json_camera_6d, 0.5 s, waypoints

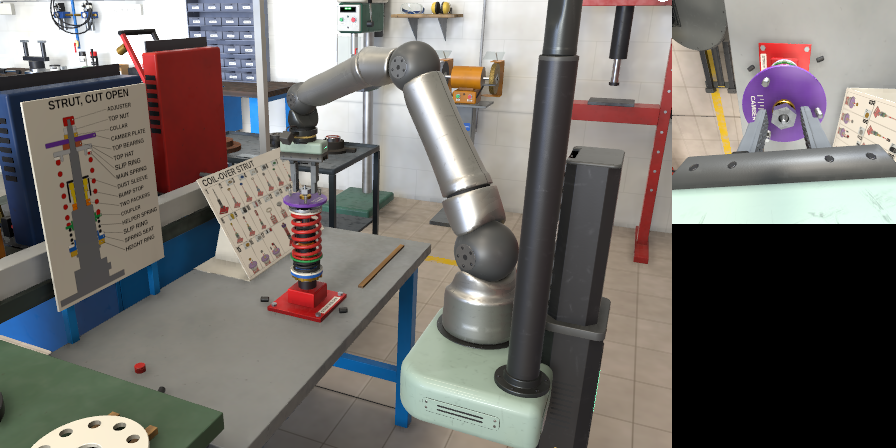R -78 -93 1537, 1 94 34, -94 -10 31, 39. Base. Camera 1483, -1 -94 -34
{"arm": {"position": [-0.078, -0.093, 1.537], "rotation": [-0.329, 0.321, -0.888, -0.944, -0.102, 0.312], "gripper": 0.039}, "base": [0.000, 0.000, 0.000]}

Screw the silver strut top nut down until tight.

{"arm": {"position": [-0.078, -0.092, 1.537], "rotation": [0.394, 0.308, -0.866, -0.919, 0.136, -0.370], "gripper": 0.039}, "base": [0.000, 0.000, 0.000]}
